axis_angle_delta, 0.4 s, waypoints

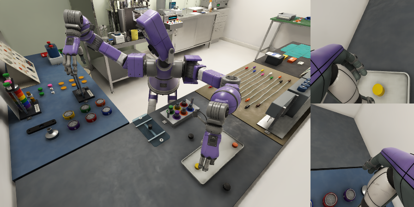R 402 -418 307, 0 0 -100, 100 0 0, 96, tips 15 -12 123, 21 106 124, 4 106 125, -13 107 122. L 716 182 64, 0 0 -100, -98 20 0, 44, tips 15 -17 125, 24 -76 125, 7 -77 125, -10 -40 66. Base. Camera 1085 0 672, -77 -5 -64, -7 100 1

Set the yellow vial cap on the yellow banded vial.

right position: 0.0 0.0 0.0
left position: 0.0 -0.4 -1.0; rotation: -0.14 -0.15 -0.98 0.5; gripper: 3.7; thumb: 0.0 -0.5 0.0; index: 0.0 0.4 0.0; middle: 0.0 0.4 0.0; ring: 0.0 0.0 0.0
base: 0.0 0.0 0.0
